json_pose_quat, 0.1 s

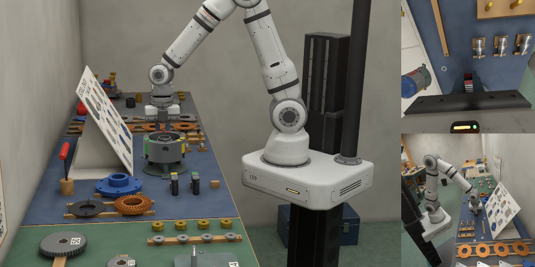R 333 -294 48, 5 8 -100, -78 62 1, 18. Base. Camera 1477 1013 611, -68 -67 -29, -71 71 1
{"arm": {"position": [0.333, -0.294, 0.048], "rotation": [0.042, -0.434, 0.900, 0.025], "gripper": 0.018}, "base": [0.000, 0.000, 0.000]}

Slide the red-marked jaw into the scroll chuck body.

{"arm": {"position": [0.334, -0.292, 0.050], "rotation": [0.044, -0.434, 0.900, 0.025], "gripper": 0.000}}
